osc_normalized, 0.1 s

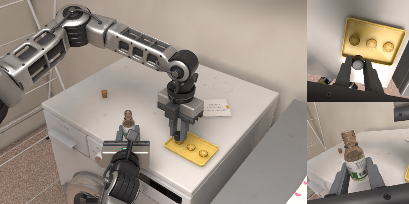R 360 305 79, 12 99 -9, 99 -12 0, 30. L 491 296 63, -1 0 -100, 70 -72 0, 22. Camera 349 -382 667, 9 80 -59, 99 -11 0

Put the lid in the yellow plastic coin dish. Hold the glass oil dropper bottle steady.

[0.000, 0.000, 0.000, 0.000, 0.000, 0.000, 0.63, 0.010, 0.000, -0.059, -0.001, -0.003, -0.007, 0.77]
